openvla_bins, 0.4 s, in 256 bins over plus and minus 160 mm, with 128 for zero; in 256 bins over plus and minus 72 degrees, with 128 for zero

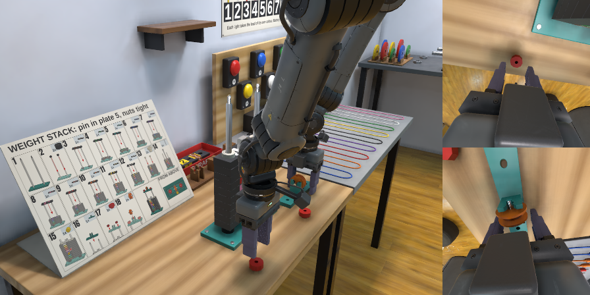R 239 114 1149, -1 92 40, -81 -24 54, 59. L 74 204 817, 0 92 40, 59 -32 74, 44. Base. Camera 577, 0 -92 -40

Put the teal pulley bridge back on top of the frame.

128 128 128 128 128 128 45 128 128 128 128 128 128 119 128 128 128
